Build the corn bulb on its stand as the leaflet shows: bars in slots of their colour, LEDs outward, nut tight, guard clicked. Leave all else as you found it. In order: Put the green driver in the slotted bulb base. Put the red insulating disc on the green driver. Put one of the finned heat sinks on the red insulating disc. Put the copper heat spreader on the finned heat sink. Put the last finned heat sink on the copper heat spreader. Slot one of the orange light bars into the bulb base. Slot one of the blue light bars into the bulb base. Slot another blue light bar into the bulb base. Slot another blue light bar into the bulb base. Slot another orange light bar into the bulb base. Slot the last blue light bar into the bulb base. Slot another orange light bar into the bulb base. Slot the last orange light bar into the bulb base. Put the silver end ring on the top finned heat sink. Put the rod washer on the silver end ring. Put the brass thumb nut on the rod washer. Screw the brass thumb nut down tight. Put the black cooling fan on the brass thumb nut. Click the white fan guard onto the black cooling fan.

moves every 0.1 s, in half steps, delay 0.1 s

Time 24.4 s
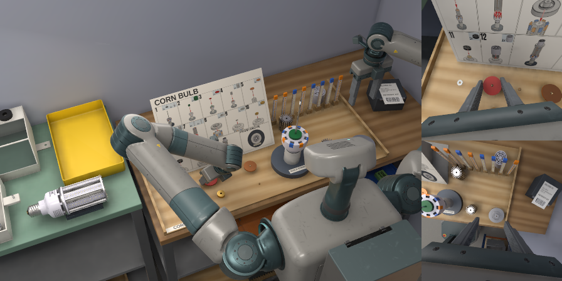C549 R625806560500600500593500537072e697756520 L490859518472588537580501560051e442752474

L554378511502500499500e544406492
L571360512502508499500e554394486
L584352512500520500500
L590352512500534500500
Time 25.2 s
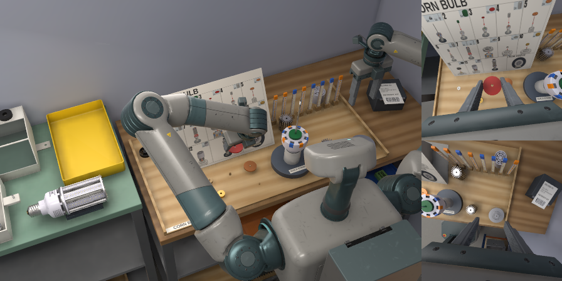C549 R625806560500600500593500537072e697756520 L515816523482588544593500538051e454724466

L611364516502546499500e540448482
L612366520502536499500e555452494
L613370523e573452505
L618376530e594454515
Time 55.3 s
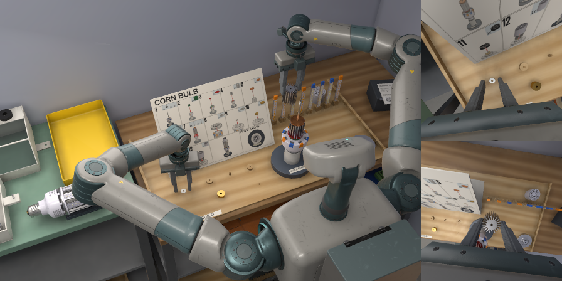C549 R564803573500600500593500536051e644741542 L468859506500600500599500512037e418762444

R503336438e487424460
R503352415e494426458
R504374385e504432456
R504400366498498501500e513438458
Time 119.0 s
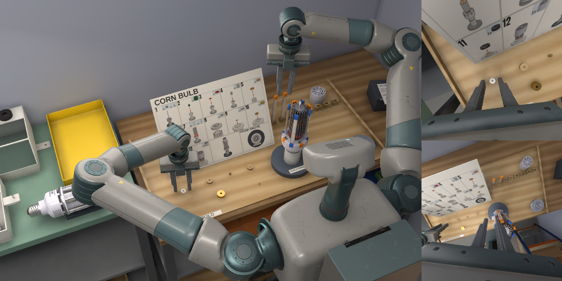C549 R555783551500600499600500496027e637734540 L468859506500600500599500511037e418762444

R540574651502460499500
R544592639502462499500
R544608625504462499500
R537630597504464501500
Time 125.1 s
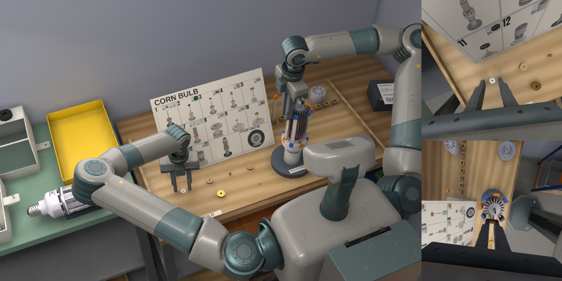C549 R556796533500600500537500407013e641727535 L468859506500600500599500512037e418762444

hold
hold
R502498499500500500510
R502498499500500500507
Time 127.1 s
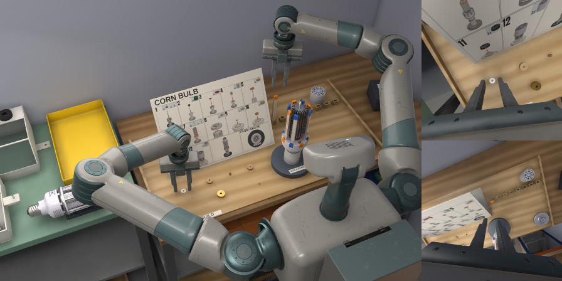C549 R554800575500600499600500493026e633744545 L468859506500600500599500512037e418762443

R508624550504424501500e499578523
R505614522504444501500e505560515
R502598506503464501500e504550511
R500576500
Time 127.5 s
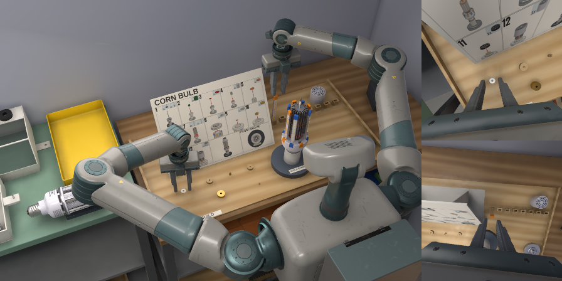C549 R555820584500600499594500533026e633757549 L468859506500600500599500512037e418762443

R501558497
R501536497
R501518497
hold
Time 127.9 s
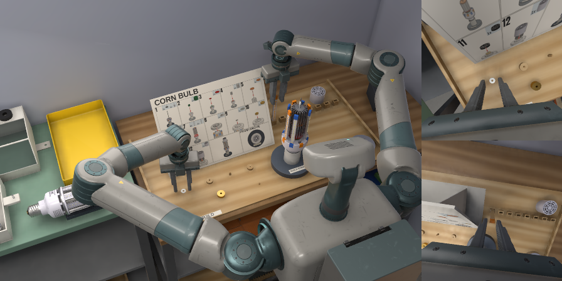C549 R555829584500600499593501537026e634763550 L468859506500600500599500512037e418762443

hold
hold
R502498499500500500482
hold
hold
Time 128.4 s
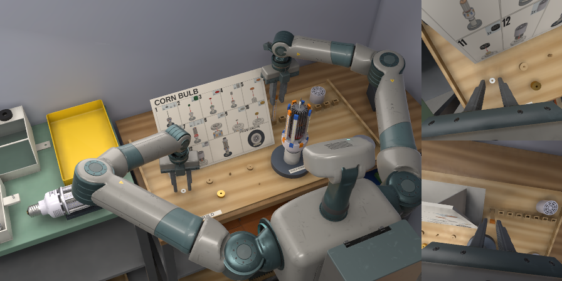C549 R555830584500600500593501537024e634763550 L468859506500600500599500512037e418762443

R501498497
R501486497
R501458497
R503428491502500499504
R508404478
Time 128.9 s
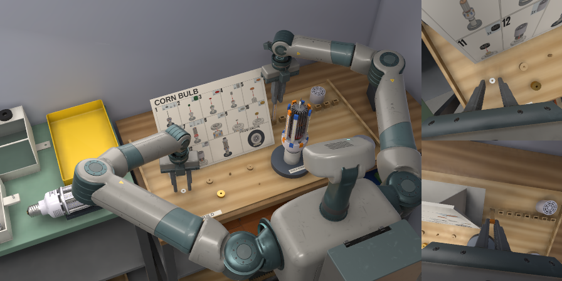C549 R555828584500600499593501537013e634762550 L468859506500600500599500512037e418762443

R520390458
R531380435
R549378414e554436473
R570388401e573438467
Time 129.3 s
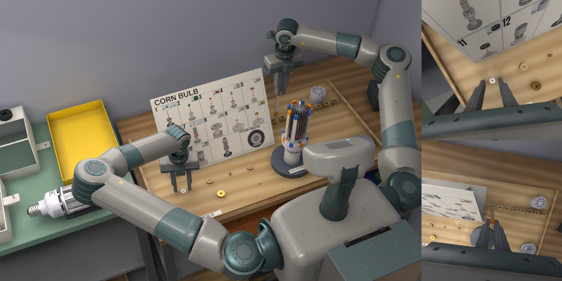C549 R557812579500600501593500537013e637754548 L468859506500600500599500512037e418762443

R589402394
R602418390
R609430386
R606444376e601480456
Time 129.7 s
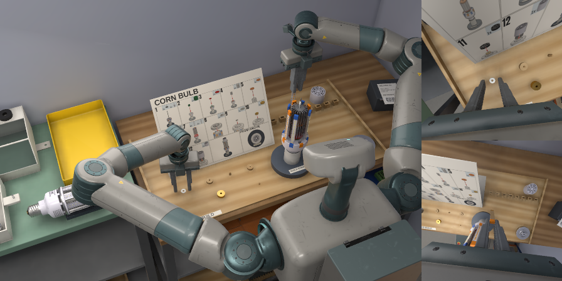C549 R569795563499600501593500537013e651745542 L468859506500600500599500512037e418762443

R590460365e589482456
R561478349e563478462
R527490346e529474473
R489498354e487464487
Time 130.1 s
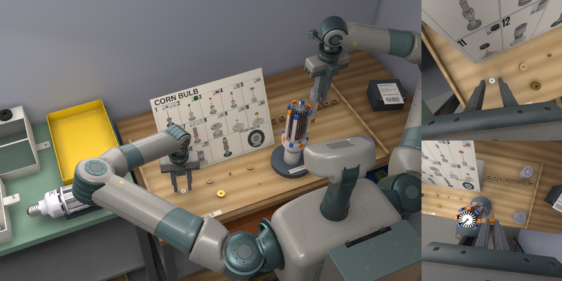C549 R585788542499600502593500537013e667741535 L468858506500600500599500512037e418762443

R456502386e453464503
R430504435e425470516
R422506482496500499500e420482525
R432508518e434496524
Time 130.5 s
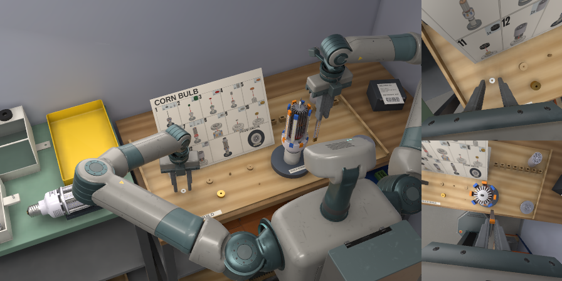C549 R581787522500600501593499537013e663735533 L468858506500600500599500512037e418762444

R453512530
R477514525
R493514511
hold
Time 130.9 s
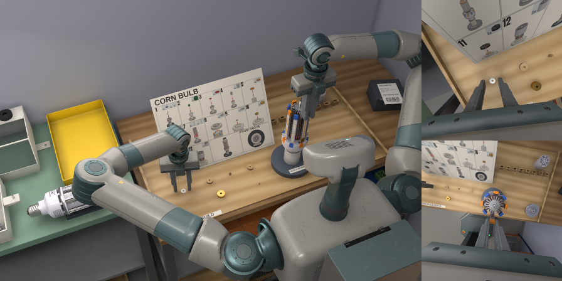C549 R571789526501600499593500537013e654735537 L468859506500600500599500511037e418762444

hold
hold
hold
R500498500
R498500501
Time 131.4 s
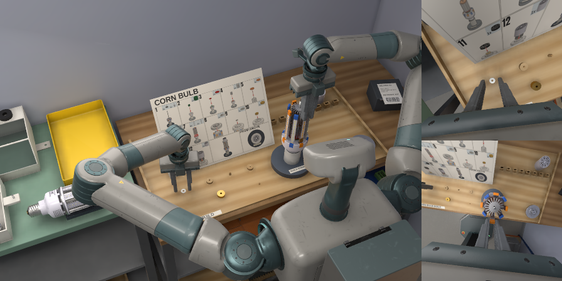C549 R571791526500600500593500537013e654736537 L468859506500600500599500512037e418762444

R498502501
R500504500
R500508500
R502510499
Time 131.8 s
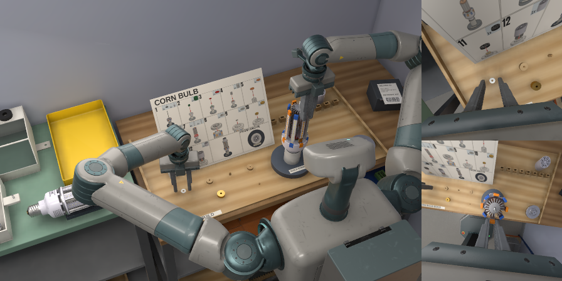C549 R571791527500600500593500537013e654736537 L468859506500600500599500512037e418762444

R501512497
R501512497
R501512497
R501514497
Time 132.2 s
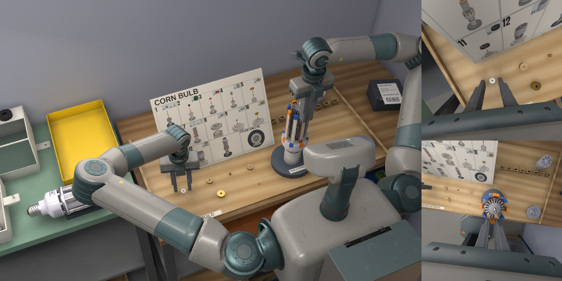C549 R571793527500600500593500537013e654737538 L468859506500600500599500512037e418762444

R502514499
R502514499
R502512499
R501508497
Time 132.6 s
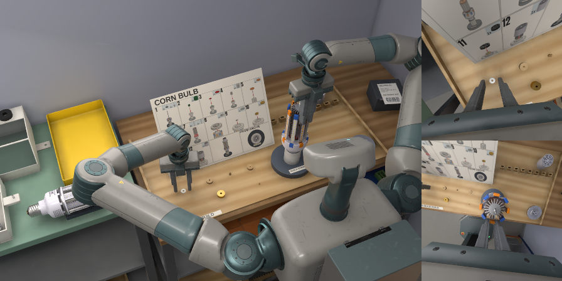C549 R571796527500600499593500537013e654739538 L468859506500600500599500512037e418762444

R501504497
hold
hold
R499500498500500500510
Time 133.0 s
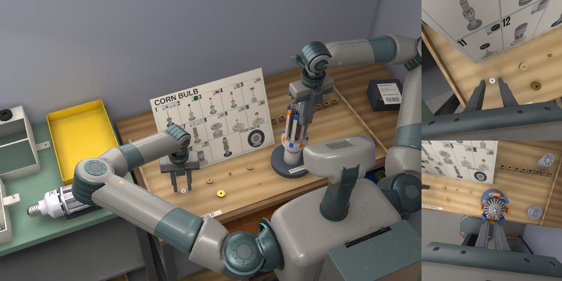C549 R571797527500600500593500537013e654739539 L468859506500600500599500512037e418762444

R499500498500500500507
R501496497
R505472490
R512444479e506468481
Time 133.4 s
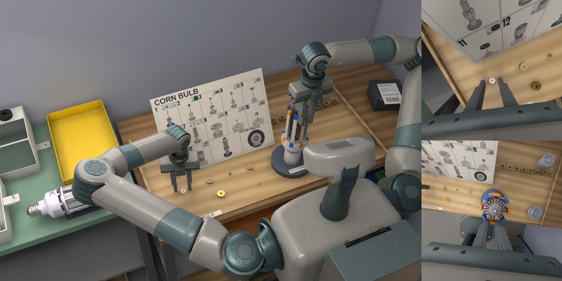C549 R571797527501600500593500537020e654739539 L468859506500600500599500512037e418762444

R530428477
R553432482
R582474504
R604522527500500500505
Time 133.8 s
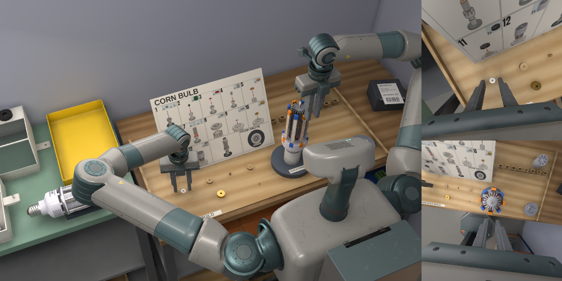C549 R576787524500600500593500537020e657735535 L468859506500600500599500512037e418762443

R616570546e613578484
R619598553500500500540e615592478
R614610557500500500539e611598473
R608616559500504500540e601598468
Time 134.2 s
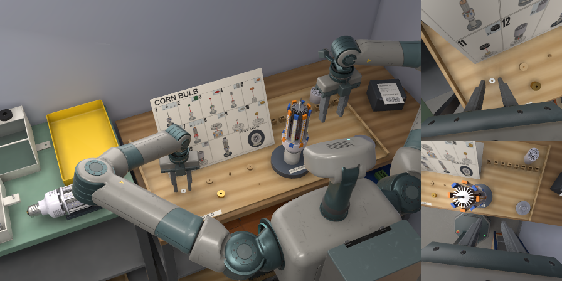C549 R594797531500600500593500537064e674745532 L468858506500600500599500512037e418762444

R599614558501522497500
R594610555501546497522
R591612552502574499500
R594616553502592499500
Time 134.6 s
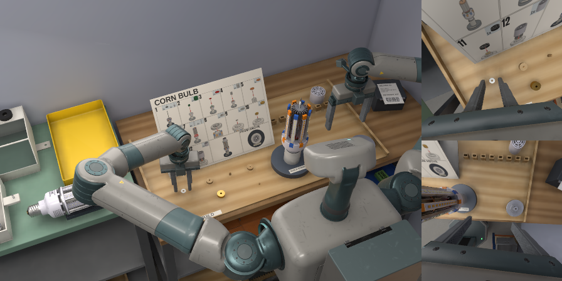C549 R610816541500600499597500523116e690760527 L468858506500600500599500512037e418762443

R596624554502602499500
R596626552502602499500
R589620546502592499500e553550451
R578606539502580499500
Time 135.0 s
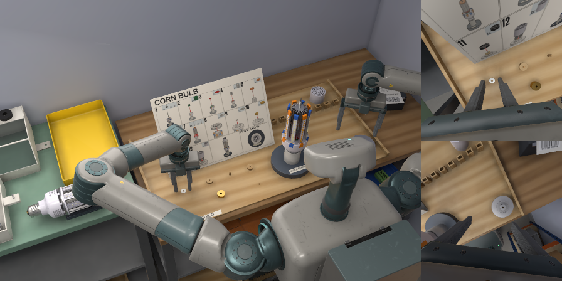C549 R625836550500600499595500468116e702772518 L468858506500600500599500512037e418762443

R559586527502558499500
R539566516502538499500
R520540508
R507518502502508499500
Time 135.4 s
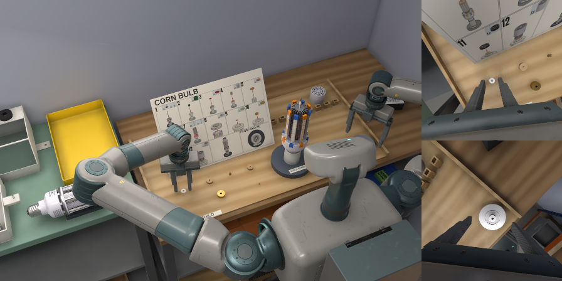C549 R635851555500600499580500439116e708778512 L468858506500600500599500512037e418762444

hold
hold
hold
hold
hold
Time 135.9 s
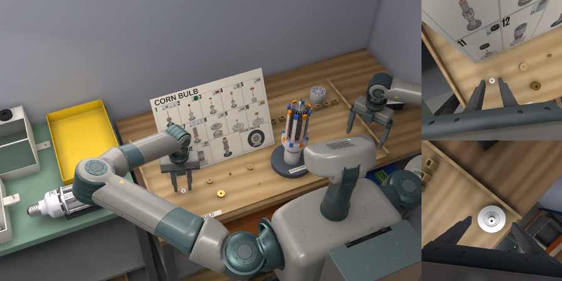C549 R635852555500600500578500438116e708779512 L468858506500600500599500512037e418762444

hold
R497496499
hold
hold
R499498498
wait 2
R501522497
R502544499
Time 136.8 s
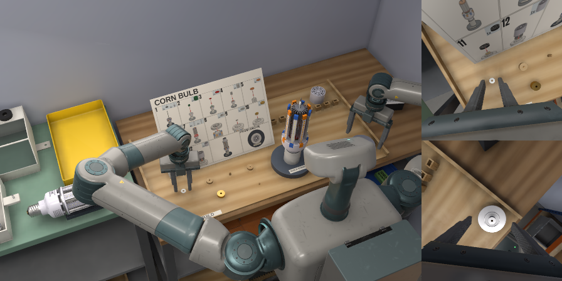C549 R635852555500600500578500438116e708779512 L468858506500600500599500512037e418762444

R502556499
R500548500
R499530498
hold
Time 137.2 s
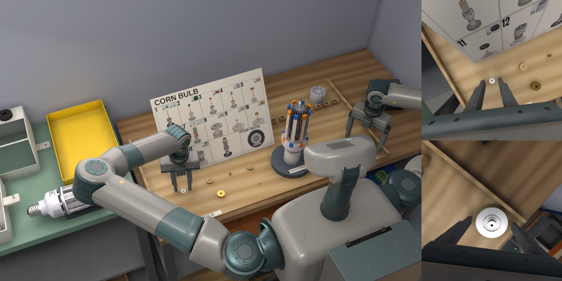C549 R635860555500600500578500438116e708781513 L468858506500600500599500512037e418762444

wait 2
R499498498
hold
R499498498500500500470
hold
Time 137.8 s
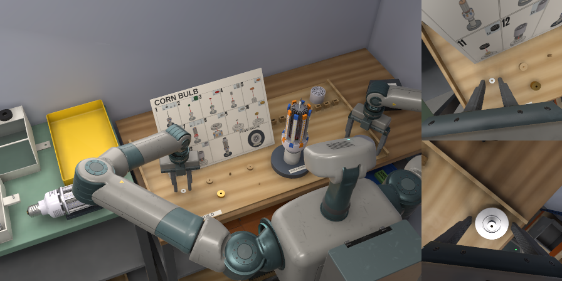C549 R635862555500600500578500438116e708781513 L468858506500600500599500512037e418762444

hold
hold
R492480496
R479446494500498500500
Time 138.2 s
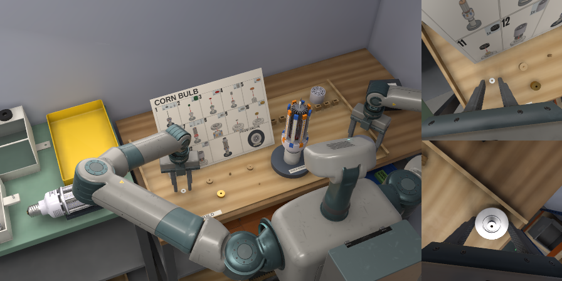C549 R635862555500600500578500438093e708781513 L468858506500600500599500512037e418762444

R461406490500498500504
R442376485500496500500e472454530
R430360479500496500500
R423352477500494500500
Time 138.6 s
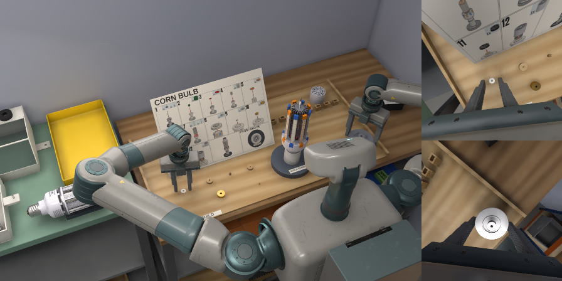C549 R630850554500600500579500439093e706778515 L468858506500600500599500512037e418762444

R419348472500494500500
R417348473500492500500
R416350469500492500500e429420547
R415352465498490501500e424416544
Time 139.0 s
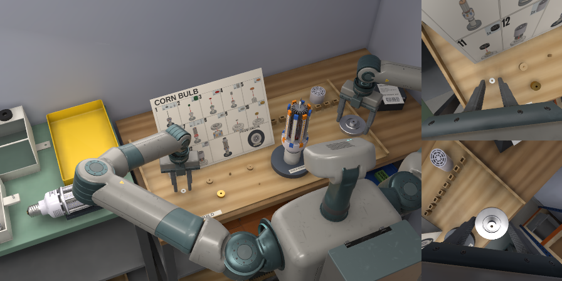C549 R617826551500600501581501441093e697767522 L468858506500600500599500512037e418762444

R413354461498488501500e420408537
R413356460500486500500e414408533
R409358461500486500500e406406529
R405360462500484500500e401406525
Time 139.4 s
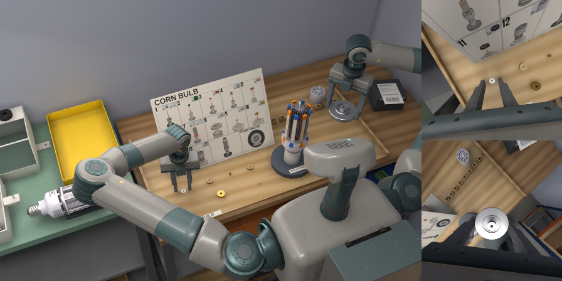C549 R604803545500600500585500447093e685753528 L468859506500600500599500512037e418762444

R398364466500484500500e391408522
R392368473500482500500e383408516
R385388477500484500500e382400501
R382414480500486500500e384412499
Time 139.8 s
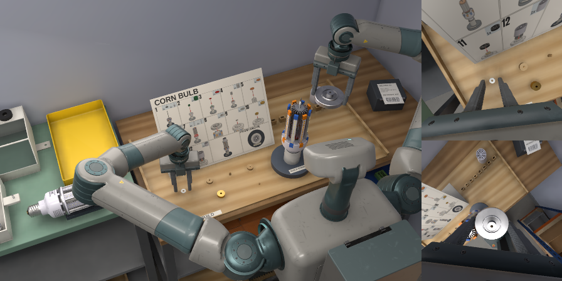C549 R588780540500600500589500454093e668738532 L468859506500600500599500512037e418762444

R394460485501490502500e401440501
R418508489
R449538494
R476544497
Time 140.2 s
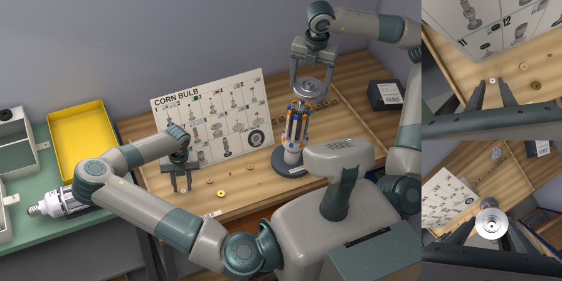C549 R570771537500600500592500460093e652726532 L468859506500600500599500512037e418762444

R493530498
hold
hold
R501500497
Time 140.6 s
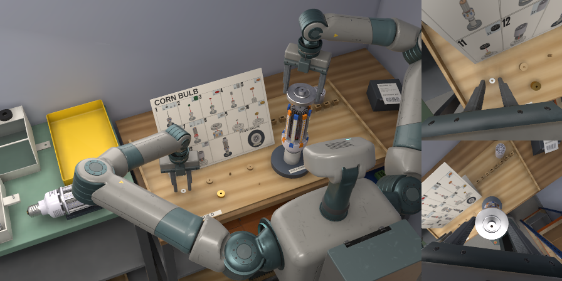C549 R566777537500600500592500461093e650728534 L468859506500600500599500512037e418762444

hold
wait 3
R504498499
hold
hold
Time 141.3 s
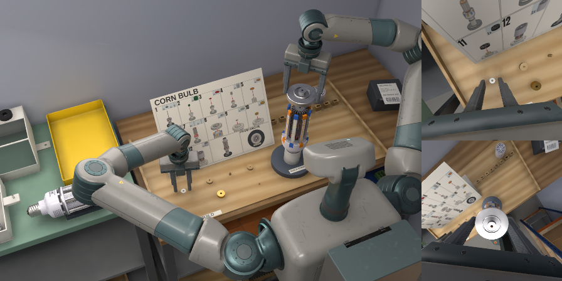C549 R567777537499600500592500461093e650728534 L468859506500600500599500512037e418762443

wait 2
R501500497
R499502498
R499504498
R499508498
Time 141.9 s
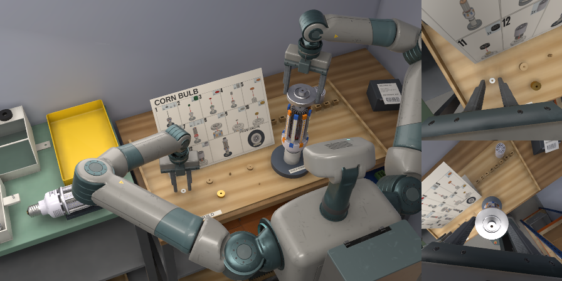C549 R567778537499600500592500461093e650728534 L468859506500600500599500512037e418762444

R501510497
R501512497
R503512497
R501512497
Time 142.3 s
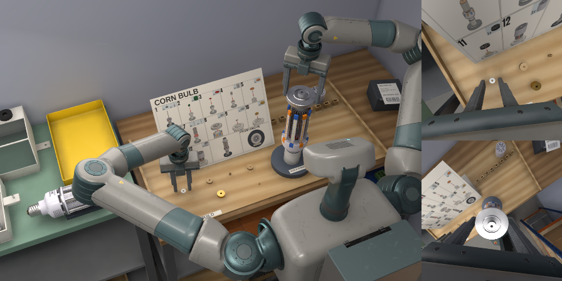C549 R566780537499600500592500461093e650729534 L468859506500600500599500512037e418762444

R502512499
R502512499
R502512499
R501512497
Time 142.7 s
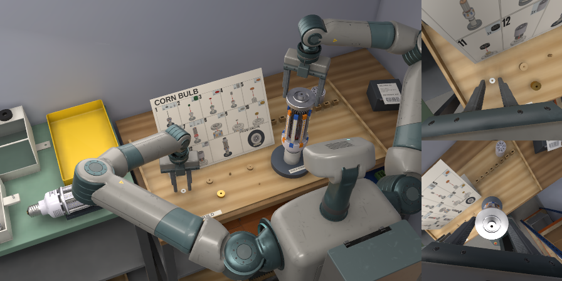C549 R566782537500600500592500461093e650730535 L468859506500600500599500512037e418762444

R501512497
R501512497
R501512497
R501512497
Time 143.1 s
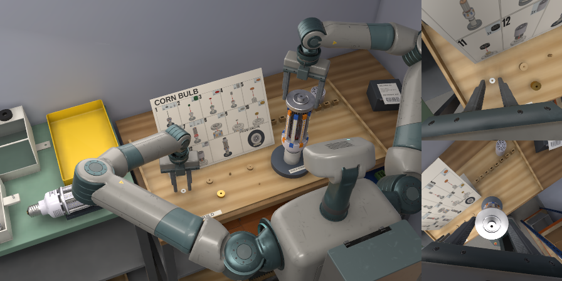C549 R566784537499600500592500461093e651731536 L468859506500600500599500512037e418762444

R501512497
R501512497e499502503
R501512497
R501512497
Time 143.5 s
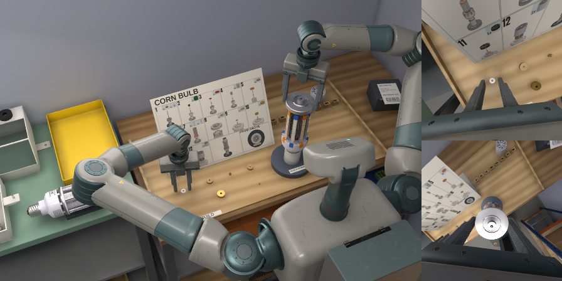C549 R567787537500600500592500461093e651732536 L468858506500600500599500512037e418762444

R501512497
R502512499
R502512499
R501512497
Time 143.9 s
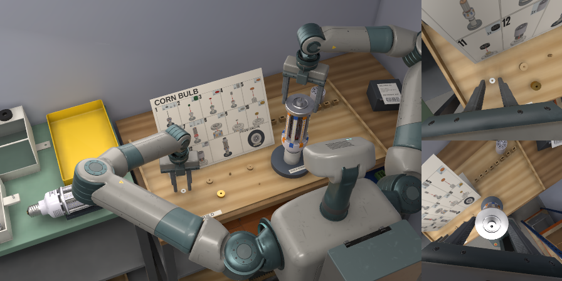C549 R566789537499600500592501461093e651733536 L468859506500600500599500512037e418762444

R501512497
R501512497
R501512497
R501512497
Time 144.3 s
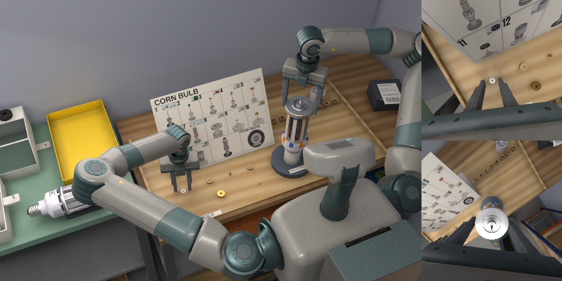C549 R566791537500600500592500461093e651734537 L468859506500600500599500512037e418762444

R501510497
hold
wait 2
L502502499
L504506499
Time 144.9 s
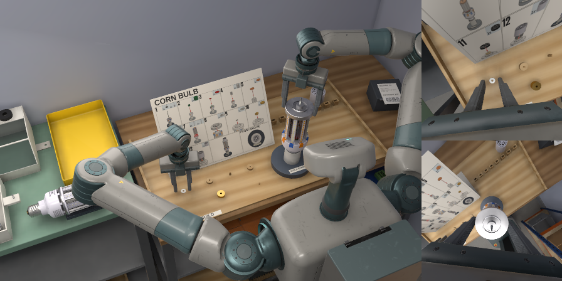C549 R567792537500600500592500461093e651735537 L468859506500600500599500512037e418762444

L504508499
L504510499
L502510499
L502510499
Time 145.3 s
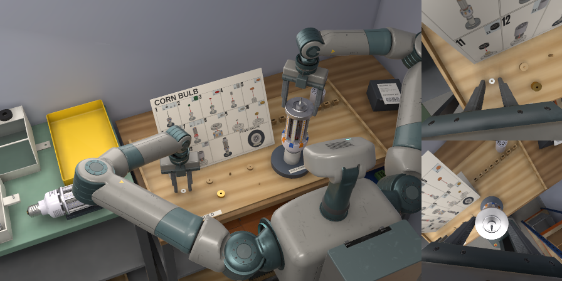C549 R567792537500600500592500461093e651735537 L468860506500600500599500512037e418762444

L500510500
L500510500
L500510500
L501508497
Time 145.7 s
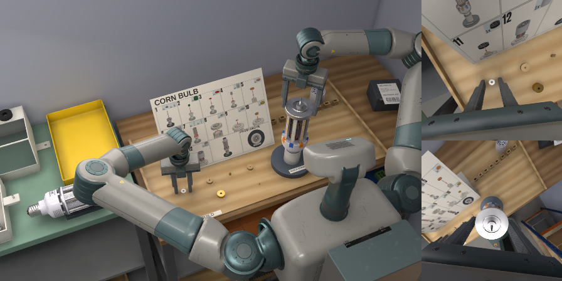C549 R567792537500600500592500461093e651735537 L468862506500600500599500512037e418764445

L501506497
R501498497 L501498497
hold
hold
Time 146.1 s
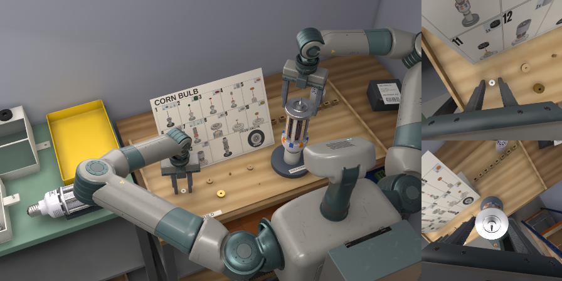C549 R567792537500600500592500461093e651735537 L468862506500600500599500512037e418764445

hold
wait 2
R501498497500500500521 L502498499500500500474
hold
hold
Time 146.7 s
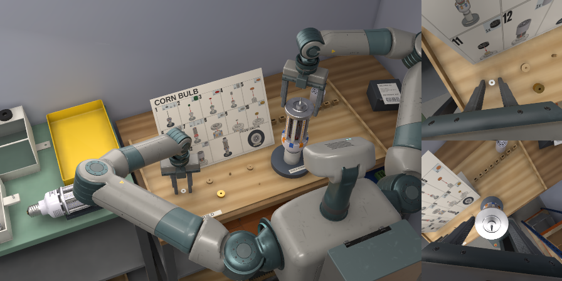C549 R567792537500600500592500461112e651735537 L468862506500600500599500512023e418764445

hold
R504488505 L508482499
R508468516 L520452502
R520458542 L542414507
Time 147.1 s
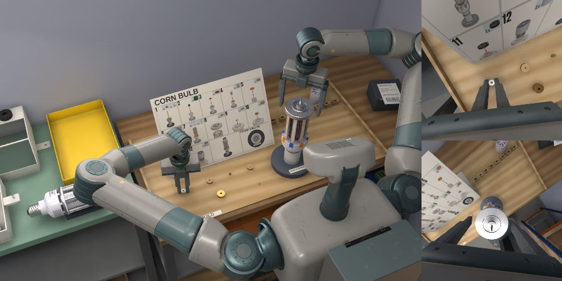C549 R567792537500600500592500461114e651735537 L469861506500600500599500512017e418764445

R537462574 L568384513e533432529
R551492603 L591368520
R561532621500498500500 L606362526
R563568625500490500497e533560516 L616368531
